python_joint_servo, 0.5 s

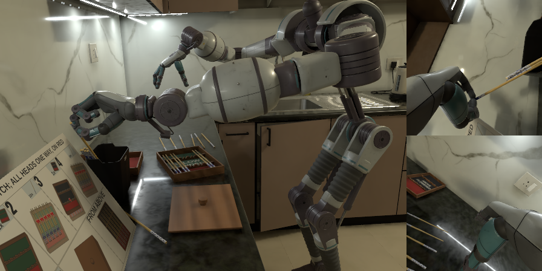R joints 74 65 -40 121 -124 82 -135, 677 -332 1066, 0 0 -100, 100 0 0, 119, tips 21 -14 152, 30 130 154, 6 130 154. L joints 102 61 -91 74 -90 -11 134, 993 504 1078, 87 23 -44, -47 68 -56, 0, tips 24 -48 133, 27 -68 136, 9 -55 81. Torso joints 470. Base. Camera 814 1361 1284, -16 -95 -28, -98 18 -4
right.servo_j([1.289, 1.141, -0.698, 2.110, -2.164, 1.436, -2.364])
right.gripper.move(0.119)
right.move_thumb(0.021, -0.014, 0.152)
right.move_index(0.030, 0.130, 0.154)
right.move_middle(0.006, 0.130, 0.154)
left.servo_j([1.786, 1.061, -1.583, 1.291, -1.579, -0.200, 2.332])
left.gripper.move(0.000)
left.move_thumb(0.024, -0.048, 0.133)
left.move_index(0.027, -0.068, 0.136)
left.move_middle(0.009, -0.055, 0.081)
torso.move(0.470)
base.move(0.000, 0.000, 0.000)

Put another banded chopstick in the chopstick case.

right.servo_j([1.289, 1.142, -0.698, 2.110, -2.164, 1.436, -2.363])
right.move_middle(0.006, 0.130, 0.155)
left.servo_j([2.099, 1.047, -1.899, 1.179, -1.941, -0.152, 2.872])
left.gripper.move(0.001)
left.move_thumb(0.024, -0.051, 0.131)
left.move_index(0.028, -0.065, 0.134)
